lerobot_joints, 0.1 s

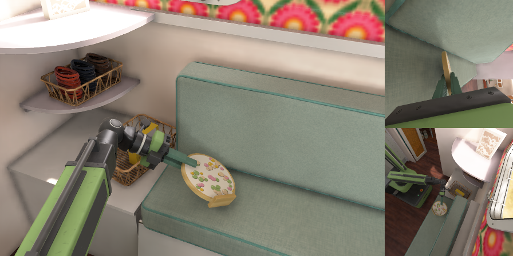R joints -18 64 -63 -88 -1, 684 -32 159, 31 -83 -45, 15 -43 89, 12. Torso joints 154. Camera -13 -311 836, 76 30 -58, 38 -92 2
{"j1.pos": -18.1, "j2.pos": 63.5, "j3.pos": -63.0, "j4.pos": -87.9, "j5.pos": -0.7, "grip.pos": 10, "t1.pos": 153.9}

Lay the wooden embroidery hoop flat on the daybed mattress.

{"j1.pos": -18.1, "j2.pos": 64.9, "j3.pos": -62.0, "j4.pos": -88.3, "j5.pos": -0.8, "grip.pos": 0, "t1.pos": 153.9}
